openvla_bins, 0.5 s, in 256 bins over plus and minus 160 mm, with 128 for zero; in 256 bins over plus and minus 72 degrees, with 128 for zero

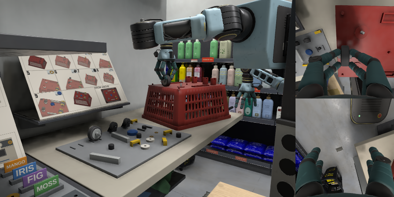R 583 39 1295, 0 99 17, -85 9 -52, 112, tips 19 -66 131, 19 66 131, -19 66 131, -19 -66 131. L 90 -105 1073, 0 99 17, 81 -10 57, 18, tips 19 18 130, 19 -16 130, -19 -17 130, -19 17 130. Base. Camera 303, 0 -99 -17

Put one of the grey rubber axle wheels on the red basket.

128 128 128 128 128 128 255 128 128 128 128 128 128 128 128 128 128 128 128 128 128 128 128 128 128 0 128 107 115 128 160 106 128 160 106 128 96 106 128 128 128
